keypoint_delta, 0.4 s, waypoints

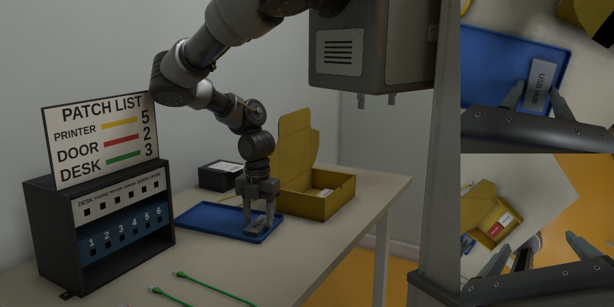R 440 211 1271, 0 100 0, 91 0 42, 110. L 56 476 1033, 0 100 -1, 87 -1 -49, 53. Base. Camera 501, -1 27 96, 100 4 0

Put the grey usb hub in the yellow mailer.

R500500500 L500504499501501502501501502 B500500500
